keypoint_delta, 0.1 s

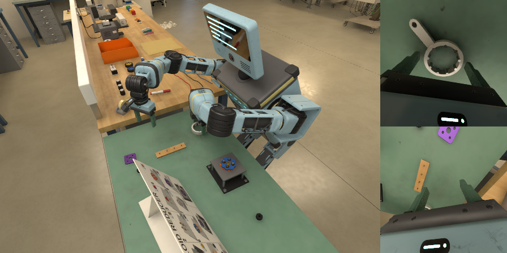R -242 642 744, 0 100 -1, -89 0 46, 76. L 12 786 854, 1 100 0, 35 -1 -93, 110. Base. Camera 809, -3 68 74, 100 5 0

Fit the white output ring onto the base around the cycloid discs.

R500500500 L501504501487500527509500469 B500500500
